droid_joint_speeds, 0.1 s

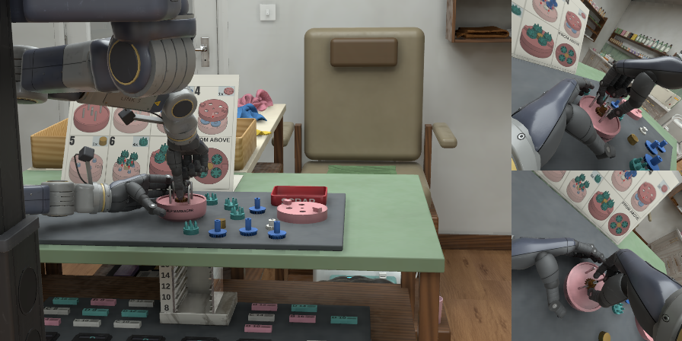R joints -57 82 104 99 -47 -54 -60, 540 -150 69, 0 0 -100, 100 4 0, 11, tips 15 28 124, 15 65 125, 6 43 74, -10 40 66, -21 40 59. L joints 8 27 -45 60 116 -30 -28, 539 -137 52, -12 -96 -26, -97 17 -18, 96, tips 15 21 118, 21 -115 119, 4 -115 120, -12 -116 116, -28 -111 97. Torso joints 618. Base. Camera -1136 -505 485, 97 12 -22, 12 -99 -1

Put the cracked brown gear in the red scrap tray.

[0.02, 0.06, 0.08, -0.01, -0.01, 0.07, -0.07, 0.89, 0.000, 0.000, 0.000, 0.000, 0.000, 0.000, 0.000, 0.000, 0.000, 0.000, 0.000, 0.000, 0.000, 0.000, 0.000, -0.02, 0.00, 0.02, -0.03, 0.03, -0.01, -0.04, 0.00, 0.000, 0.000, 0.000, 0.000, 0.000, 0.000, 0.000, 0.000, 0.000, 0.000, 0.000, 0.000, 0.000, 0.000, 0.000, 0.007, 0.000, 0.000, 0.00]
